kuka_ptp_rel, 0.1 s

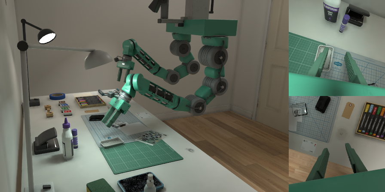R joints -5 -34 87 80 128 153 87, 427 -154 929, 26 22 -94, 64 -77 0, 48. L joints 10 -12 50 81 148 96 155, 585 356 843, 62 16 -77, 25 -97 0, 48. Torso joints 234. Base. Camera 682 1486 1298, -23 -93 -27, -97 24 2

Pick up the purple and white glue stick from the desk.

R: PTP_REL {A1 -0.02, A2 -0.23, A3 0.02, A4 0.19, A5 -0.03, A6 0.04, A7 -0.01}
L: PTP_REL {A1 -0.05, A2 3.15, A3 -1.91, A4 -3.18, A5 0.92, A6 -2.45, A7 1.13}
